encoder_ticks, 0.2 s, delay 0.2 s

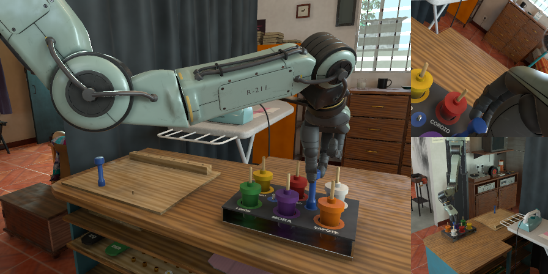R joints 16 27 76 29 -78 -47, 711 -67 132, 0 3 -100, 85 53 1, 18, tips 19 37 148, 31 74 150, 7 74 149, -14 50 71. Torso joints 710. Base. Camera 251 -484 349, 43 87 -23, 90 -44 -1
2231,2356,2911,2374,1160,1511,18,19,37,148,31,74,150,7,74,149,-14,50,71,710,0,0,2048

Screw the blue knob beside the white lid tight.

2166,2280,3031,2144,1255,1920,3,22,63,140,29,62,146,7,64,145,-14,51,68,710,0,0,2048
